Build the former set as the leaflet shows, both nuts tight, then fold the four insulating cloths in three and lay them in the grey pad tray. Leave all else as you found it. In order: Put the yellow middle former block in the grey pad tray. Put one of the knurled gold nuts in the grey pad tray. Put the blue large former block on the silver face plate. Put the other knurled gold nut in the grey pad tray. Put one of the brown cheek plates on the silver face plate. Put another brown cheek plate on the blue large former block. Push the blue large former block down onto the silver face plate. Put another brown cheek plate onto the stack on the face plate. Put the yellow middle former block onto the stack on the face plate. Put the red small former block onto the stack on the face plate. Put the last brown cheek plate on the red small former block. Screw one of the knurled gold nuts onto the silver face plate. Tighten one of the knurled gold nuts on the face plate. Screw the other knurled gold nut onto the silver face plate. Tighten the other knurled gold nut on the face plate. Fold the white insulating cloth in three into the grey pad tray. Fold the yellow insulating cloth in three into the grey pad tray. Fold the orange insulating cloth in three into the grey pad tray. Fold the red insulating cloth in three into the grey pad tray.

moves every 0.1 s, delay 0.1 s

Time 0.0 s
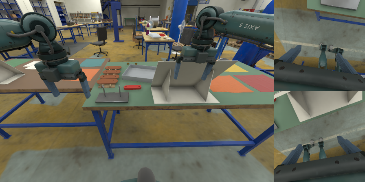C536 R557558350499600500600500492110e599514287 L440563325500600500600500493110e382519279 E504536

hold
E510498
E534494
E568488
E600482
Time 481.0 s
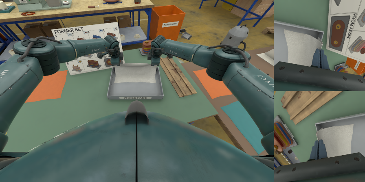C555 R527623392500593538500538407002e568554311 L468624392500593537500463593002e430548312 E500555

hold
R500502497 L500501497
R500504494 L500503494
R500506491 L500505491
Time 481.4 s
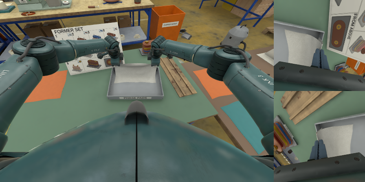C555 R527624391500593538500538407002e569554310 L468625391500593537500463593002e429548312 E500555

R500507489 L500507489
R500507487 L500507488
R500507487 L500507488501500500500
R500507487501500500500 L500506487
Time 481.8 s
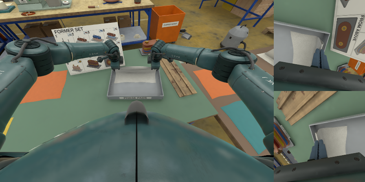C555 R527627386500593538500538407002e573555309 L468627387500593538500462593002e426548311 E500555

R500507488 L500506487e493496499
R500507488 L500507488
R500508488 L500508489501500500500
R499508489501500500500 L499509490
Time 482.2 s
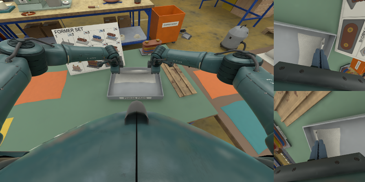C555 R527629381500592539500539408002e577556308 L468630382500592539500461592002e422547310 E500555

R499509490 L500509490501500500500
R500510491 L501510490
R500511491501500500500 L500511491
R500511491 L499511492501500500500
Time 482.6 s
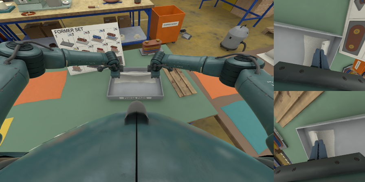C555 R527634376500592540499540408002e579558307 L468635377500592540500460592002e420548309 E500555

R501511491 L500511491
R500511492 L500511491
R500511492 L500511492
R500509494 L500509494
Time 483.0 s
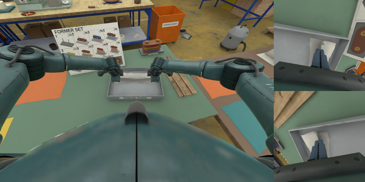C555 R527639372500591540499540409002e581560306 L468640373500591541500459591002e419551309 E500555

R500506496 L500506496
L500503498
R500501499
hold
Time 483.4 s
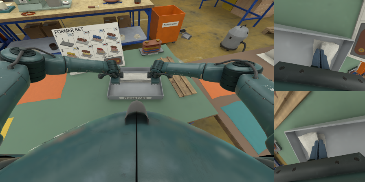C555 R527641371500591540499540409002e581562305 L468642371500591541500459591002e419552308 E500555

hold
R500501497 L500501497
R500502494 L500501494
R500501495 L500501495
hold
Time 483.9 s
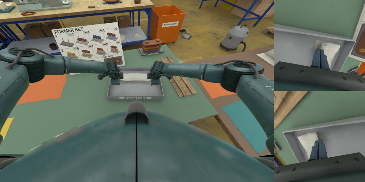C555 R527642369500591540500540409002e582562305 L468642370500591541500459591002e418552308 E500555

hold
hold
R500500500500500500514 L500500500500500500514
hold
hold
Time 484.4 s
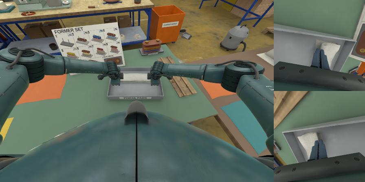C555 R527642369500591540500540409002e582562305 L468642369500591541500459591002e418552308 E500555

hold
hold
hold
R500495497 L500495497
R500490493 L500490493
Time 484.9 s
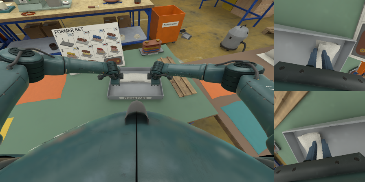C555 R527642369500591540500540409016e582562305 L468642369500591541500459591016e418552308 E500555

R500484489499500500500 L500484489499500500500
R500481486497500500500 L500481486497500500500
R500479486495500500500 L500479485495500500500
R500479486493500500500 L500479485493500500500
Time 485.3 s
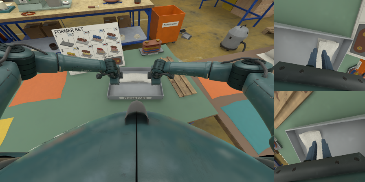C555 R527635365500592539500539408016e586558304 L468636365500592539500461592016e414548307 E500555

R500479486493500500500 L500479486492500500500
R500479486492500500500e505485502 L499479486492500500500
R500479486490500500500 L500480485490500500500e497484500
R500479486487500500500 L500479486487500500500e500485501
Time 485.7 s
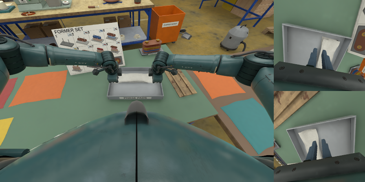C555 R527626358500596529500529404016e589552305 L468626359500596529500471596016e410542307 E500555

R500480486485500500500 L500479486485500500500
R500480487485500500500 L500480486485500500500
R500484489488500500500 L500484489488500500500
R500488492491500500500 L500489493491500500500
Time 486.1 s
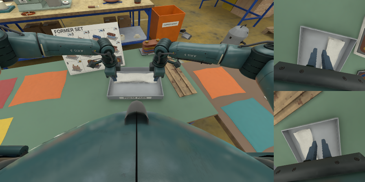C555 R527616352500600508500508400016e589547306 L468617352500600508500492600016e410536307 E500555

L500494496
hold
R500500500
hold
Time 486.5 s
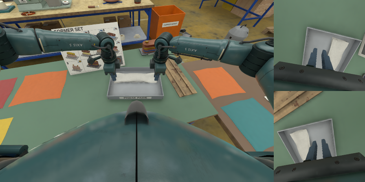C555 R527613350500600500500500400016e588546306 L468614350500600500500500600016e411535307 E500555

hold
R500500500 B500501500
B499503500
B498505501
B498506501
B498508501
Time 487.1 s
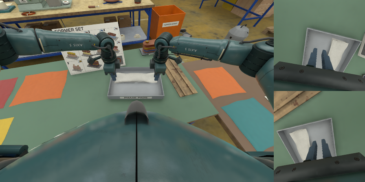C555 R527613350500600500500500400016e588546306 L468614350500600500500500600016e411535307 E500555

B497510501
B496511502
B496513502
B496515502
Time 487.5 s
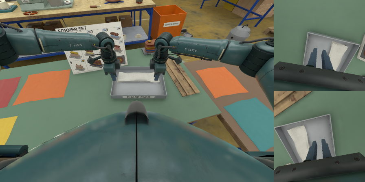C555 R527613350500600500500500400016e587546306 L468614350500600500500500600016e410535307 E500555

B495517502
B494518502
B494520503
B494521503
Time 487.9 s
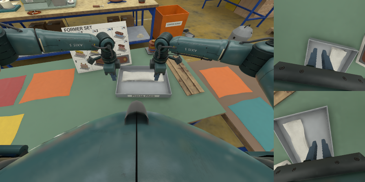C555 R527613350500600500500500400016e588546306 L468614350500600500500500600016e411535307 E500555

B493523503
B492525503
B492526504
B492527504
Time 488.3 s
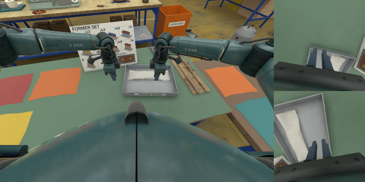C555 R527613350500600500500500400016e588546306 L468614350500600500500500600016e411535307 E500555

B491529504
B491530504
B491531504
B490532504
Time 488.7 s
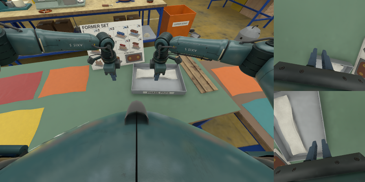C555 R527613350500600500500500400016e588546306 L468614350500600500500500600016e411535307 E500555

B490533505
L500500500 B490534505
B489535505
B489535505
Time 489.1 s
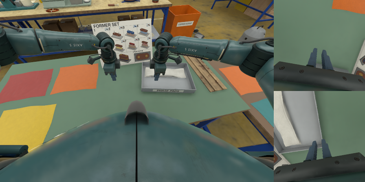C555 R527613350500600500500500400016e588546306 L468614350500600500500500600016e410535307 E500555

B489536505
B489537505
B488539505
B488539505
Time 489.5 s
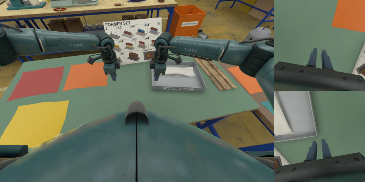C555 R527613350500600500500500400016e588546306 L468614350500600500500500600016e411535307 E500555

B488539505
R500500500 B488539506
B487540506
B488540505
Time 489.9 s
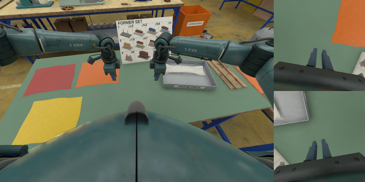C555 R527613350500600500500500400016e588546306 L468614350500600500500500600016e410535307 E500555

B488540505
B488540506
B487540506
B488539505
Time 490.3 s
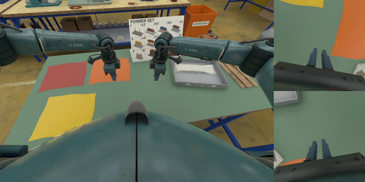C555 R527613350500600500500500400016e588546306 L468614350500600500500500600016e410535307 E500555

B488539505
B488540505
B488540506
B488539506
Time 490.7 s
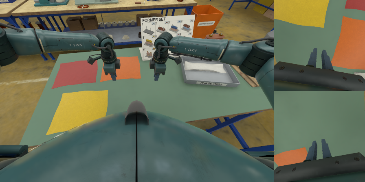C555 R527613350500600500500500400016e587546306 L467614350500600500500500600016e410535307 E500555

B488538505
B488537505
B489537505
B489536505
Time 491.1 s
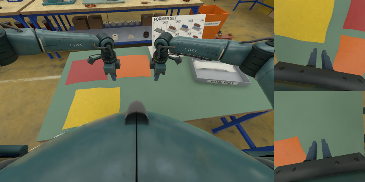C555 R527613350500600500500500400016e585546306 L468614350500600500500500600016e408535306 E500555

B489535505
B489534505
B490533504
B491532504
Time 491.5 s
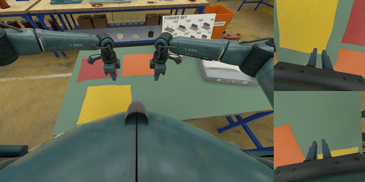C555 R527613350500600500500500400016e588546306 L468614350500600500500500600016e411535307 E500555

B491531504
B491530504
B491529504
B491528504
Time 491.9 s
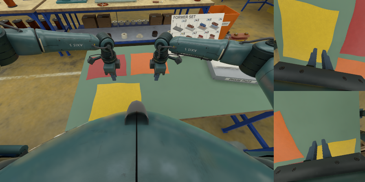C555 R527613350500600500500500400016e588546306 L468614350500600500500500600016e411535307 E500555

B492527504
B492525504
B493523503
B493522503
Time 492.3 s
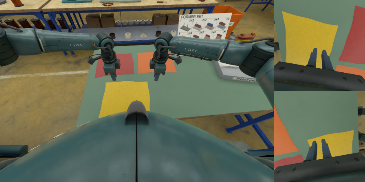C555 R527613350500600500500500400016e588546306 L468614350500600500500500600016e411535307 E500555

B494520503
B494519503
B495517502
B495516502
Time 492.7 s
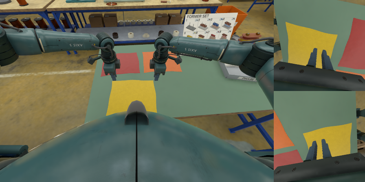C555 R527613350500600500500500400016e588546306 L468614350500600500500500600016e411535307 E500555

B496514502
B497512502
B497510501
B497509501
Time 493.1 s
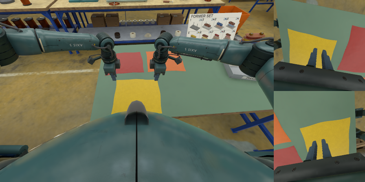C555 R527613350500600500500500400016e588546306 L468614350500600500500500600016e411535307 E500555

B498507501
B499505501
B499503500
hold
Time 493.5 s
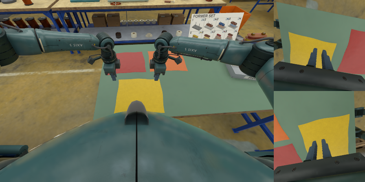C555 R527613350500600500500500400016e588546307 L468614350500600500500500600016e411535307 E500555

hold
hold
hold
R502507501500500500536 L502507501500500500536
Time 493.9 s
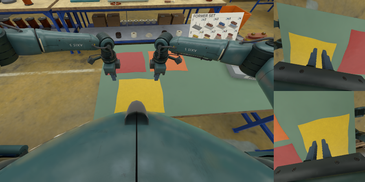C555 R527613350500600500500500400016e588546306 L468614350500600500500500600016e411535307 E500555

R505514503 L505514503
R508521505 L507521504
R509526505 L509526505
R509528505 L509528506
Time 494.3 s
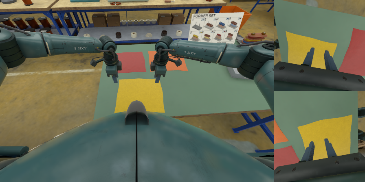C555 R528617351500600500500500400033e588549306 L469618351500600500500500600032e414539308 E500555

R509528505 L509528506
R509529505 L508529505
R508528505 L507528504
R505528503 L505528503
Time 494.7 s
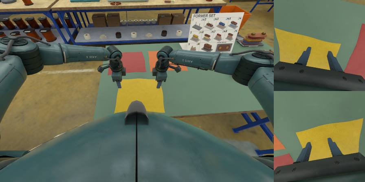C555 R533631353500600500500500400052e587555305 L473632354500600500500500600052e421547310 E500555

R501528501 L502528501
R500523500 L500523500
R500516500 L499516500
R500507500 L500507500
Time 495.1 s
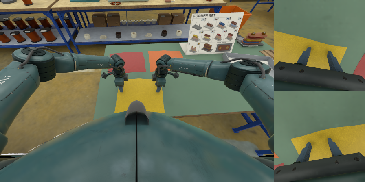C555 R534643354500600500500500400052e584561304 L474644354500600500500500600052e425554310 E500555

hold
hold
R500503500500500500497 L501503500500500500497
hold
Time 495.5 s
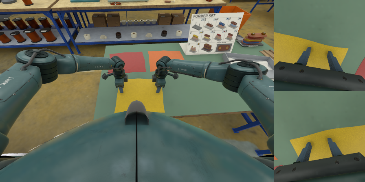C555 R534644355500600500500500400052e583561305 L474645355500600500500500600052e426555310 E500555

L500503501500500500497
R500503501500501500497
L500503501500500500497
R500503501500500500497
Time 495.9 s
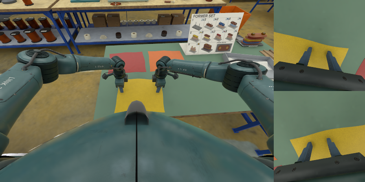C555 R534644355500600500500500400046e583562305 L475645355500600500500500600044e426555310 E500555

L500503500500500499497
R500503500500500500497
L500503500500500500497
R500503500500500500497
